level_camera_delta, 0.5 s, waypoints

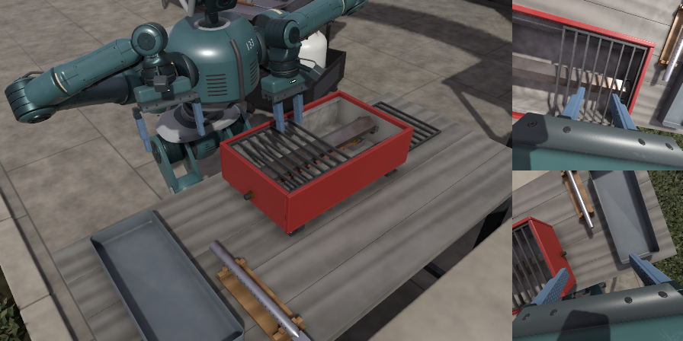R -184 538 792, 15 95 -27, -88 1 -47, 110. L 71 569 898, 10 99 -13, -79 0 -62, 46. Base. Camera 799, -1 62 78, 100 2 0

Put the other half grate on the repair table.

R500500500 L499583503515500512500 B500500500
